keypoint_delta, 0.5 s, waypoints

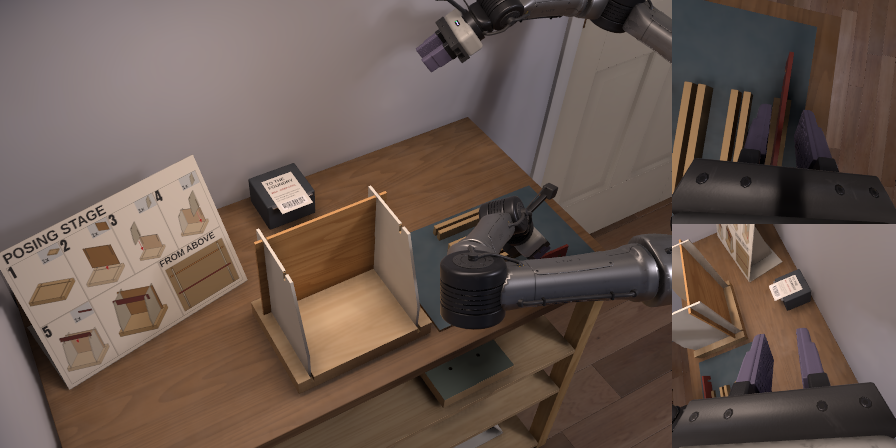R 183 912 1320, -80 57 -19, -23 0 97, 28. L 408 1195 1054, 55 78 29, 46 0 -89, 28. Base. Camera 1293, 0 73 68, 100 1 0

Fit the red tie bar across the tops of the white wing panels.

R500500499 L520531509499500499500499499 B500500500
